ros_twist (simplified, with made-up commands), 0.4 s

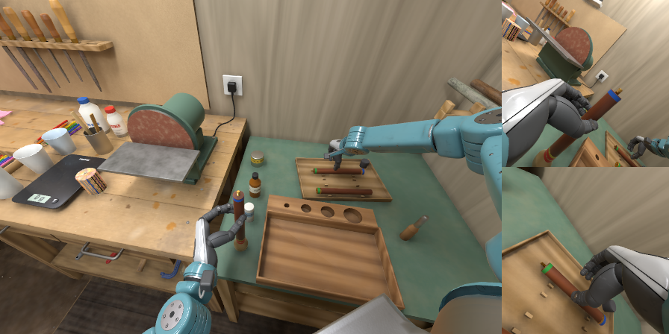R 547 -553 64, -2 -15 -99, 91 -40 4, 36, tips 15 21 124, 21 72 125, 4 72 125. L 395 -100 184, 34 -94 -9, -94 -34 0, 19, tips 16 -28 124, 22 -62 126, 4 -63 125. Base. Head -22 44. Camera 133 -31 600, 67 -27 -69, -38 -93 0

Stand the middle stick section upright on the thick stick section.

right_twist: {linear: {x: -0.003, y: -0.002, z: -0.039}, angular: {x: 0.00, y: 0.00, z: -0.02}}
right_gripper: {position: 0.023}
right_thumb: {thumb_x: 0.001, thumb_y: 0.028, thumb_z: -0.006}
right_index: {index_x: 0.000, index_y: -0.015, index_z: -0.003}
right_middle: {middle_x: 0.000, middle_y: -0.010, middle_z: -0.003}
left_twist: {linear: {x: 0.000, y: 0.000, z: 0.000}, angular: {x: 0.00, y: 0.00, z: 0.00}}
left_gripper: {position: 0.004}
left_thumb: {thumb_x: 0.000, thumb_y: 0.000, thumb_z: 0.000}
left_index: {index_x: 0.000, index_y: 0.000, index_z: 0.000}
left_middle: {middle_x: 0.000, middle_y: 0.000, middle_z: 0.000}
cmd_vel: {linear: {x: 0.000, y: 0.000}, angular: {z: 0.000}}
head: {pan: 0.00, tilt: 0.00}
